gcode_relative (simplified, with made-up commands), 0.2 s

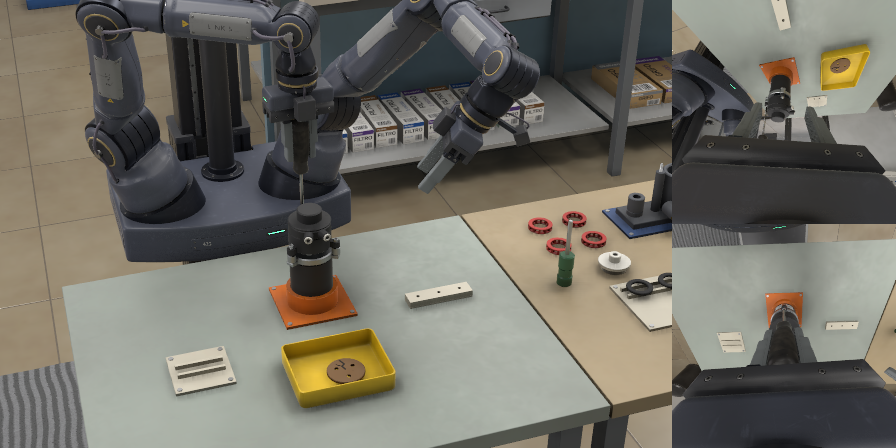R 363 67 285, 0 0 -100, -5 100 0, 29. L 486 250 269, -19 -54 -82, 94 -34 0, 61. Base. Camera 1968 -352 1146, -82 24 -52, 30 95 -2

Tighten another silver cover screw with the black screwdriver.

T1 G91 G1 X-0.6 Y-0.4 Z1.0 A0.3 B-0.2 C-21.0 S18.6
